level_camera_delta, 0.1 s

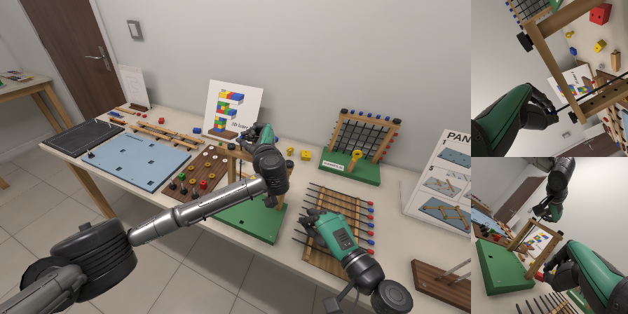R 185 479 302, -27 66 70, -25 -75 61, 0, tips 14 38 123, 18 49 125, 6 44 68, -10 41 60, -21 40 55. L 23 331 483, -68 19 71, -73 -3 -68, 5, tips 18 -36 126, 20 -59 127, 4 -53 124, -9 -33 68, -20 -33 62. Base. Head 0 35. Camera 1354, 0 64 77, 100 0 0

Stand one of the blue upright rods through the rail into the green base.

R500500500t500502499i499502500m500500501r500500500l500499501 L500502500500500500495t501488497i500511496m500500500r500500499l501500500 B500500500
